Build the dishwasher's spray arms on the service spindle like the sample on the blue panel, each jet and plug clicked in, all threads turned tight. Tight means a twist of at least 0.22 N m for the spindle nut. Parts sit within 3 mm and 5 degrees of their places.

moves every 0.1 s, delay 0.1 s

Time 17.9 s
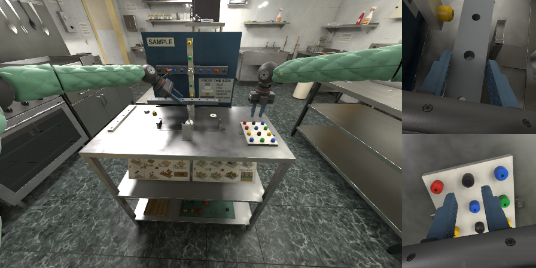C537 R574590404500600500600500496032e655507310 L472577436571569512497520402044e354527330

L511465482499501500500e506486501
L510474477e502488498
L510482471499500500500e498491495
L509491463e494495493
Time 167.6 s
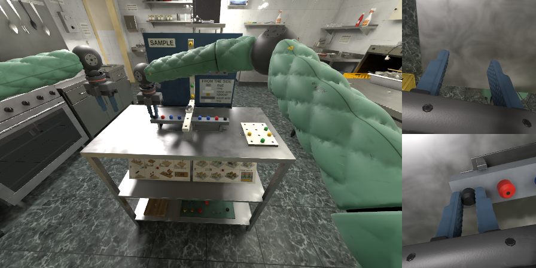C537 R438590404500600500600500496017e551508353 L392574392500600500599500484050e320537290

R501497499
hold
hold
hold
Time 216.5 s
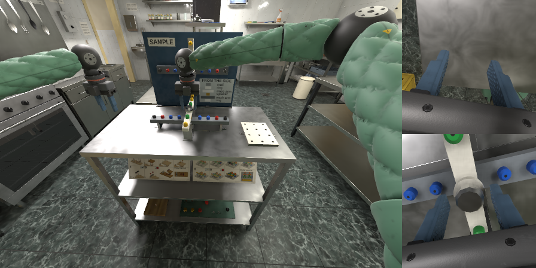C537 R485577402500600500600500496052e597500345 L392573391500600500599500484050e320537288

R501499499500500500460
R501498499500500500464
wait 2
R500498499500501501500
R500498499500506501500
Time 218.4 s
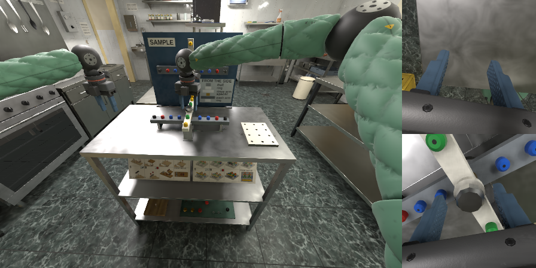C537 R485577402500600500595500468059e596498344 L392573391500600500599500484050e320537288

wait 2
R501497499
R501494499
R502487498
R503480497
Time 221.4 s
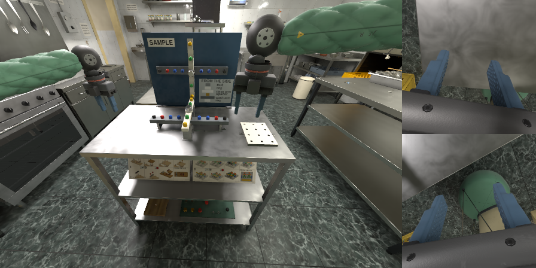C537 R539556350500600500595500468059e655492300 L391573391500600500599500484050e319537289

hold
hold
hold
hold
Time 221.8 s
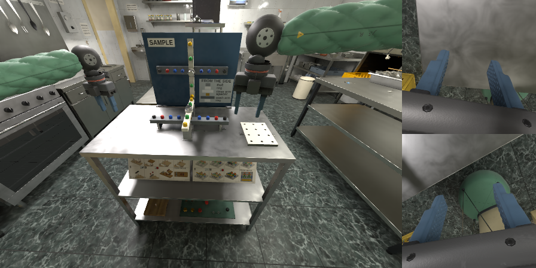C537 R539556350500600500595500468059e655492300 L391573391500600500599500484050e319537289

hold
hold
hold
hold
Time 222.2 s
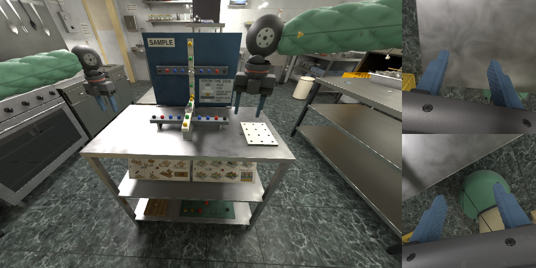C537 R539556350500600500595500468059e655492300 L391573391500600500599500484050e319537289

done
